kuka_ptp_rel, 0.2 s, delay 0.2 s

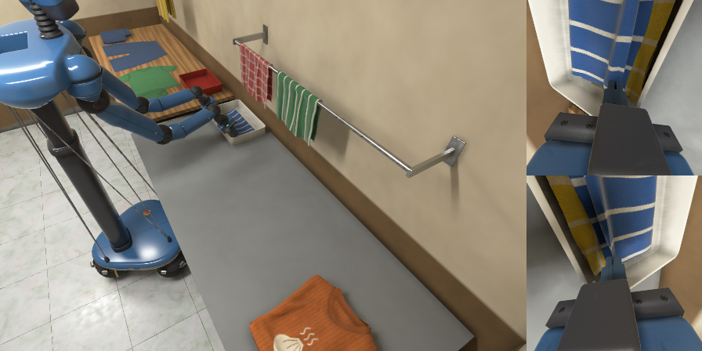R joints -17 32 62 -10 -63 -71, 717 -61 44, 53 0 -85, 85 0 53, 3. L joints -4 26 70 -2 -65 -85, 711 180 44, 52 0 -85, -85 0 -52, 2. Torso joints 677. Base. Camera 129 -1434 1133, 35 62 -70, 87 -50 -1

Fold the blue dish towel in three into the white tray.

R: PTP_REL {A1 0.00, A2 0.03, A3 -0.07, A4 0.00, A5 0.03, A6 0.00}
R: GRIP(16.8)
L: PTP_REL {A1 0.00, A2 0.03, A3 -0.06, A4 0.00, A5 0.03, A6 0.00}
L: GRIP(16.7)
